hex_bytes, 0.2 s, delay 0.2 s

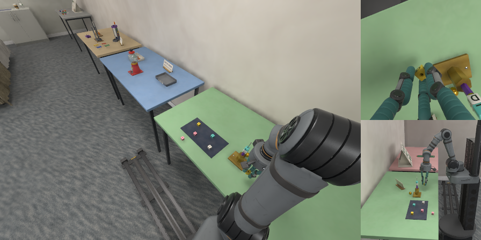R 325 640 255, 2 100 5, -88 0 47, 22. Base. Camera 731, 0 74 68, 100 0 0

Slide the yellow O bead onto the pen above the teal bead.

70188663480C816997FFA800800800
